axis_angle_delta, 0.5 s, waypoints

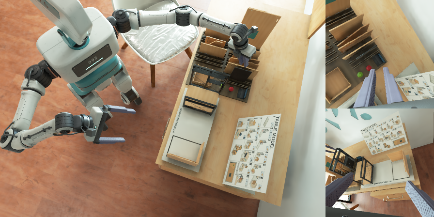R 505 -68 501, 38 65 -66, 35 -76 -55, 128. L 583 627 336, 29 23 -93, 94 8 32, 19. Base. Camera 797 -101 1482, -25 19 -95, 64 77 -1

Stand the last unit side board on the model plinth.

right position: 0.0 -0.1 0.0; rotation: 0.52 -0.76 -0.39 0.1
left position: 0.1 -0.1 0.1; rotation: 0.70 0.69 0.21 0.1
base: 0.0 0.0 8.9
